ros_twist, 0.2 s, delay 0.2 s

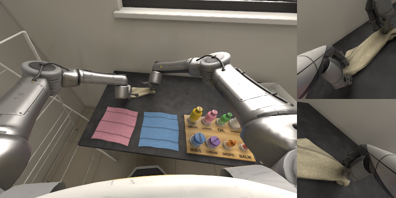R 750 -74 28, 0 1 -100, 100 -9 0, 4, tips 18 44 133, 28 64 136, 7 66 136, -11 57 132. L 697 106 20, 12 0 -99, -99 0 -12, 34, tips 15 -29 132, 24 -78 134, 6 -82 135, -11 -78 131. Base. Head -4 52. Camera 132 -5 693, 61 -4 -79, -7 -100 0

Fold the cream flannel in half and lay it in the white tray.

right_twist: {linear: {x: 0.000, y: 0.000, z: 0.000}, angular: {x: 0.00, y: 0.00, z: 0.00}}
right_gripper: {position: 0.000}
right_thumb: {thumb_x: 0.000, thumb_y: 0.000, thumb_z: 0.000}
right_index: {index_x: 0.000, index_y: 0.000, index_z: 0.000}
right_middle: {middle_x: 0.000, middle_y: 0.000, middle_z: 0.000}
right_ring: {ring_x: 0.000, ring_y: 0.000, ring_z: 0.000}
left_twist: {linear: {x: 0.001, y: 0.000, z: -0.003}, angular: {x: 0.00, y: 0.00, z: 0.00}}
left_gripper: {position: 0.017}
left_thumb: {thumb_x: -0.001, thumb_y: 0.030, thumb_z: 0.011}
left_index: {index_x: 0.000, index_y: -0.007, index_z: 0.006}
left_middle: {middle_x: 0.000, middle_y: 0.000, middle_z: 0.000}
left_ring: {ring_x: 0.000, ring_y: 0.022, ring_z: 0.000}
cmd_vel: {linear: {x: 0.000, y: 0.000}, angular: {z: 0.00}}
head: {pan: 0.00, tilt: 0.00}
